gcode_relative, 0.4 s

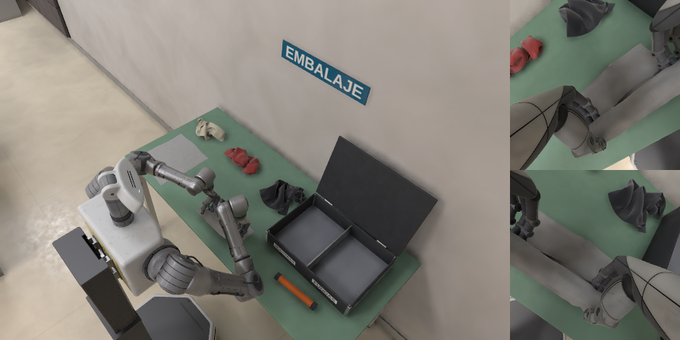R 478 -48 68, -57 -2 -82, 82 2 -57, 33, tips 14 23 135, 25 71 136, 7 73 136, -12 64 131. L 473 144 69, -56 -1 -83, -82 -3 56, 32, tips 14 -24 135, 25 -72 136, 6 -73 135, -11 -64 131. Base. Camera -128 -791 1603, 47 47 -75, 73 -69 2

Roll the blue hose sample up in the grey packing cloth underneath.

T1 G91 G1 X-15.6 Y-0.7 Z-19.9 A0.1 B4.8 C0.1 S17.9
T2 G91 G1 X-15.3 Y-0.9 Z-20.3 A-0.4 B4.8 C0.0 S16.9
